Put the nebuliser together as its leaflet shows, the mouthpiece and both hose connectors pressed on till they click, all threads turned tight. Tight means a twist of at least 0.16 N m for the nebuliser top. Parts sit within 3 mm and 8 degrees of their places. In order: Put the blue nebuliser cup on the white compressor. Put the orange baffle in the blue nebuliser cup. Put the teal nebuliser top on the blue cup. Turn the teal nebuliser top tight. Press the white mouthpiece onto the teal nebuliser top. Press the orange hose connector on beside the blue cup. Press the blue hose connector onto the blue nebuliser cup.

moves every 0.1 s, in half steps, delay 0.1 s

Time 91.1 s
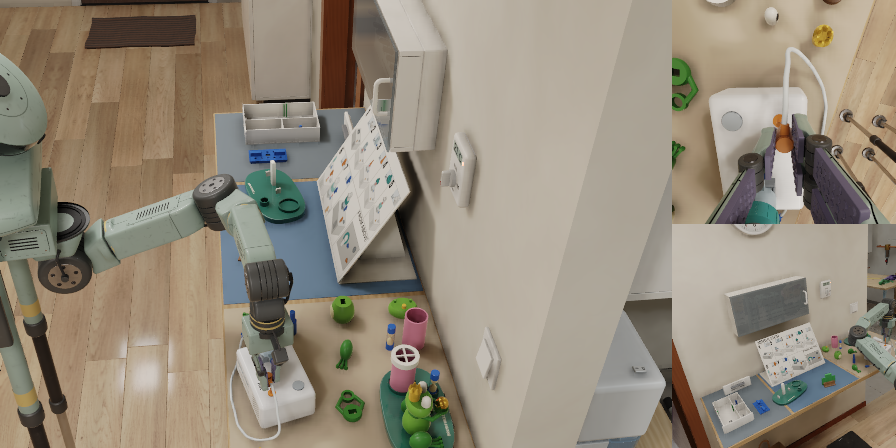C538 R482805514500600501407500462013e451764596

R500500500
hold
hold
hold
hold
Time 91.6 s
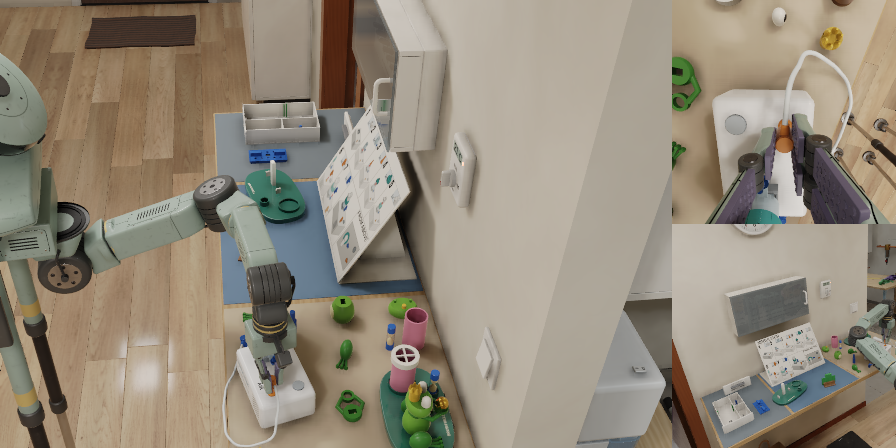C538 R483806515501600501408501461013e451765596

hold
hold
hold
hold
hold
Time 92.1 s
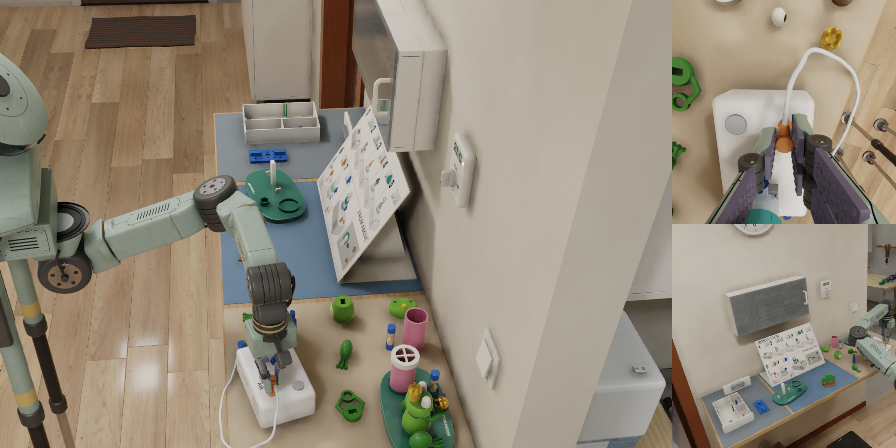C538 R483806515501600501408501461013e451765596

hold
hold
hold
hold
hold
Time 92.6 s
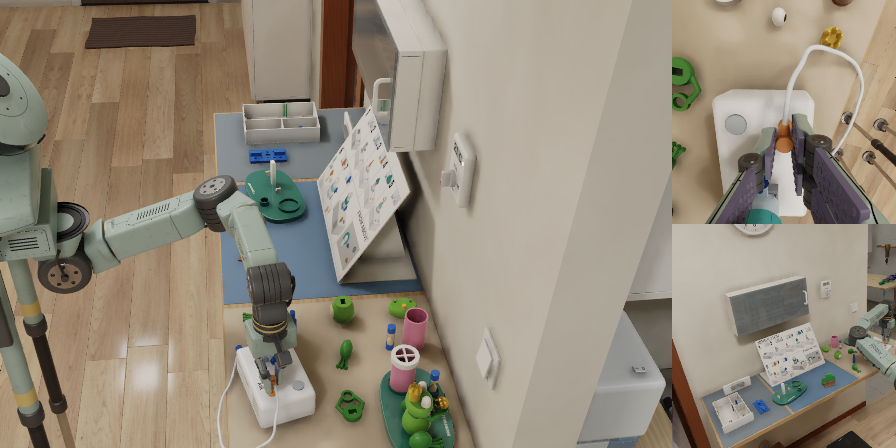C538 R483806515501600501408501461013e451765596

R500502500500498500500
R500504502498494500500
R500506502
R500508500
R500510500
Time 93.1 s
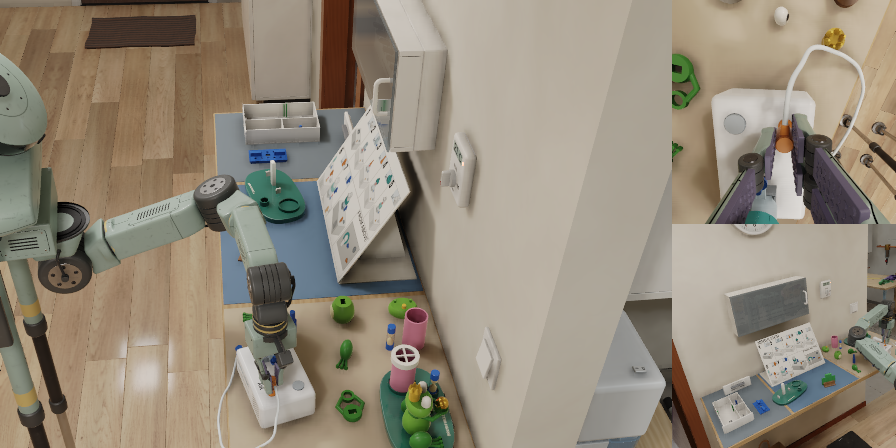C538 R483807515501600500409501458013e451765597

R498512500
R500512500
R500516500
R500520500
R500522500
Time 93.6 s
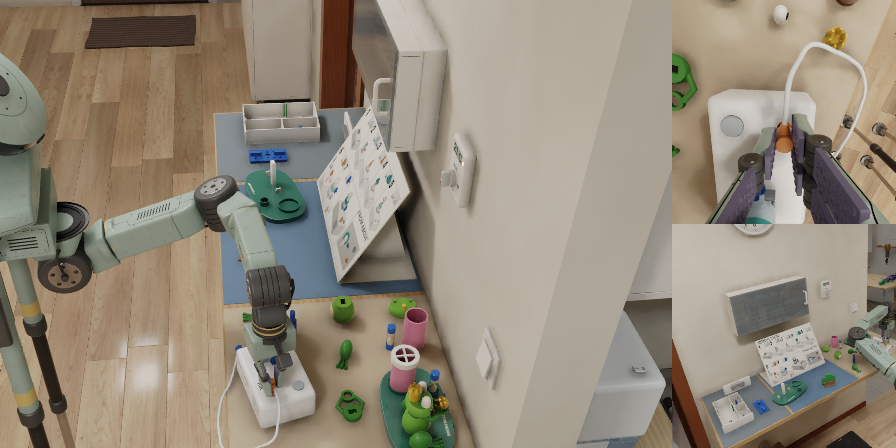C538 R482809515501600500409501458013e451766597

R500522500502500502500
R500528500
R500532500
R500536500
R500540500
